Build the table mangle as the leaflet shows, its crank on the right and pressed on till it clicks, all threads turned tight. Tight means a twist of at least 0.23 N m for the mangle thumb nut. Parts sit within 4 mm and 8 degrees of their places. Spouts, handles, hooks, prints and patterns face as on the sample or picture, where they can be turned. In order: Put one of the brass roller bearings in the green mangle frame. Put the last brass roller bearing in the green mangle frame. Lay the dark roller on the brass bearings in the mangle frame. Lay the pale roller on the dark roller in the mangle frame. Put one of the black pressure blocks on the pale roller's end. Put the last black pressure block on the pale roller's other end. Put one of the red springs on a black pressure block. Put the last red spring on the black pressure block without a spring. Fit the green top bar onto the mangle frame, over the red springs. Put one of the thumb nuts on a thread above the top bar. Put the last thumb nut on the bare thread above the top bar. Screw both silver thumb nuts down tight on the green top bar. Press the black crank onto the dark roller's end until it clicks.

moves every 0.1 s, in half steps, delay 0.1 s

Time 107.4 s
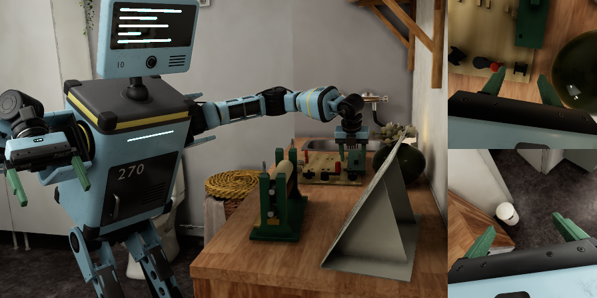C512 R419562454546571446424500435110e325556498 L612602645512594532594500465062e547549678

hold
L498512499500500500486
L499526497e503502499
L496540499502498501500e504506495
L496548499e504508495
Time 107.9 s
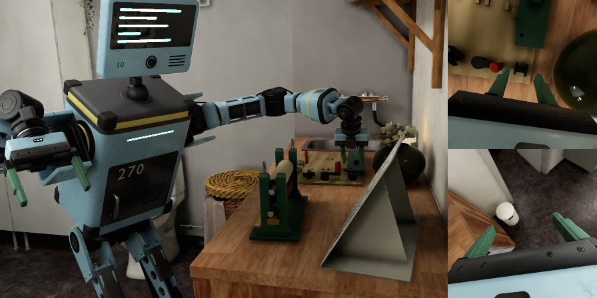C512 R419562454546571446424500435110e325556498 L612605645512594532594500465048e547550678

L498546499
L501536498
L498530499
L498522499
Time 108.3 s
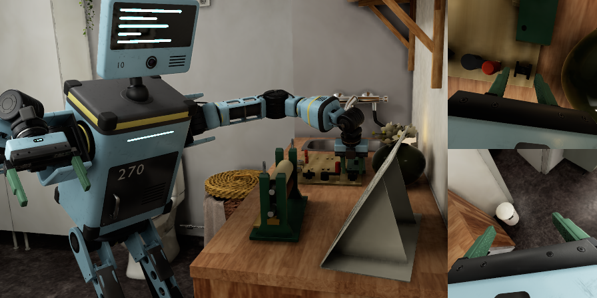C512 R419562454546571446424500435110e325556498 L612614645512594533594500465048e548552677

hold
hold
L500500500500500500480
hold
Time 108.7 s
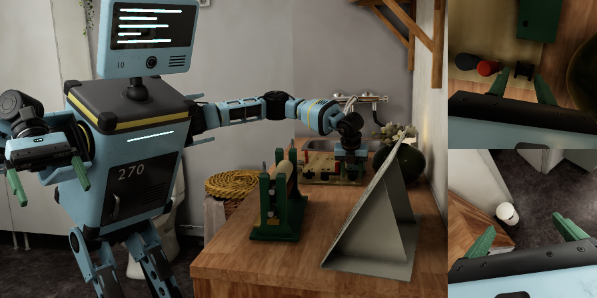C512 R419562454546571446424500435110e325556498 L612617645512594533594500465048e548553677

hold
hold
hold
hold
L500482500500500500497
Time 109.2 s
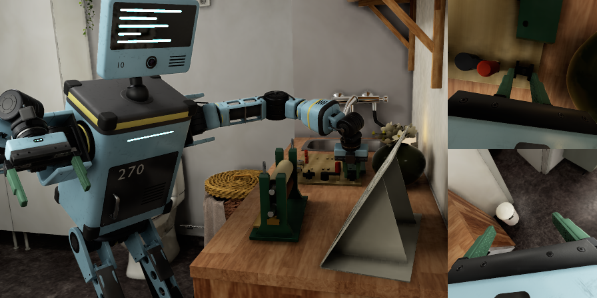C512 R419562454546571446424500435110e325556498 L612617645512594533594500465031e548553677

L501464498500500500497
L495446492500502500500
L486440480500508500500
L467448456500518500500
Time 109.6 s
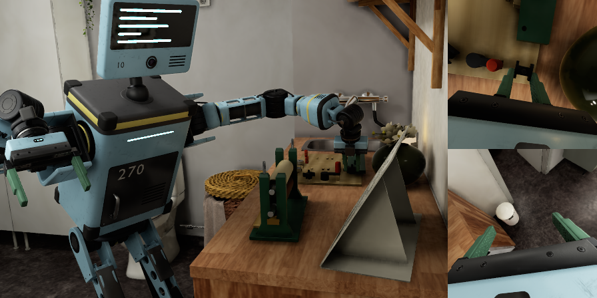C512 R419562454546571446424500435110e325556498 L611608644512594533593500464031e547551677

L450460434500526500500
L439466422500528500500e502482490
L437468417500530500500e502476484
L437470417502532501500
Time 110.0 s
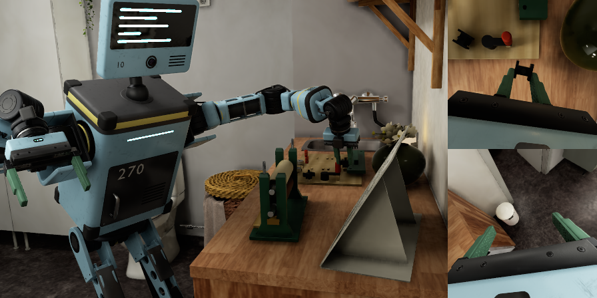C512 R419562454546571446424500435110e325556498 L600599629519594529585500447031e547548677

L437470417502532501500
L438468415499530502500
L437468417499530502500
L435468416499532502500e503470456
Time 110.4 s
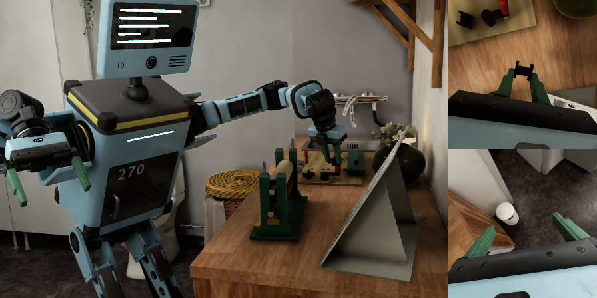C512 R419562454546571446424500435110e325556498 L586593610525594525570500428031e548543671

L437470417500532500500
L437468417500530500500
L437468417499530502500
L439470418499532502500
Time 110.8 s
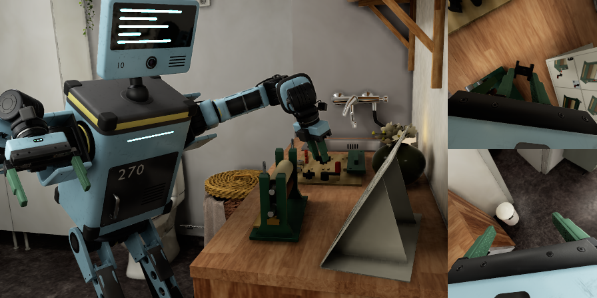C512 R419562454546571446424500435110e325556498 L572585592531593518551500414031e549537660

L438470415499532502500e494472436
L436468414500532500500e489468436
L435468416498530499500e486472433
L436468414498530499500e483476430
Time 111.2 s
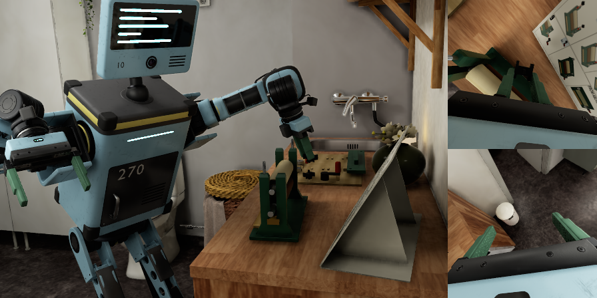C512 R419562454546571446424500435110e325556498 L558578573534593510528500404031e548531646

L437468417499532502500e480476433
L436468414499532502500
L437468417500532500500
L436468414500532500500
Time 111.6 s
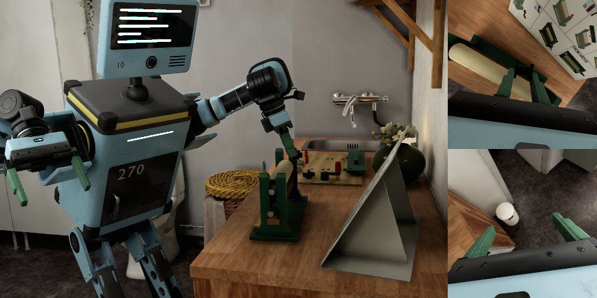C512 R419562454546571446424500435110e325556498 L544571554535594502505500400031e543526630

L437468417500530500500
L442472425500528500500
L452476435498524499500
L464482453497518501500
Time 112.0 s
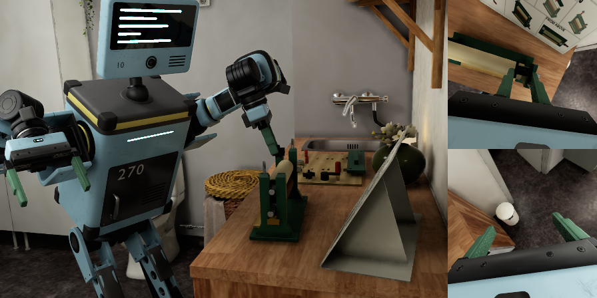C512 R419562454546571446424500435110e325556498 L531565537534594495482501402031e536523615

L478490473499510502500
L492496488500504500500
hold
hold
